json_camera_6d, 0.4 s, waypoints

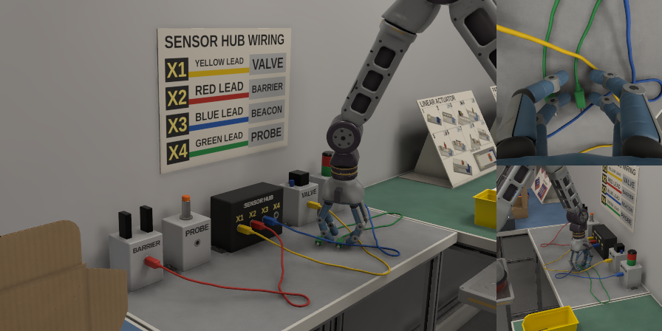R 221 164 1380, 3 94 35, 91 12 -39, 28, tips 18 -22 146, 18 22 147, -18 22 146, -18 -22 147. Camera 513, 1 -97 -24
{"arm": {"position": [0.221, 0.164, 1.380], "rotation": [0.404, -0.328, 0.854, 0.914, 0.116, -0.388], "gripper": 0.028, "thumb": [0.018, -0.022, 0.146], "index": [0.018, 0.022, 0.147], "middle": [-0.018, 0.022, 0.146], "ring": [-0.018, -0.022, 0.147]}}

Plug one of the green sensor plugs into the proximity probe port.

{"arm": {"position": [0.221, 0.165, 1.381], "rotation": [0.403, -0.329, 0.854, 0.915, 0.117, -0.387], "gripper": 0.024, "thumb": [0.018, -0.019, 0.146], "index": [0.018, 0.018, 0.147], "middle": [-0.018, 0.018, 0.147], "ring": [-0.018, -0.018, 0.147]}}
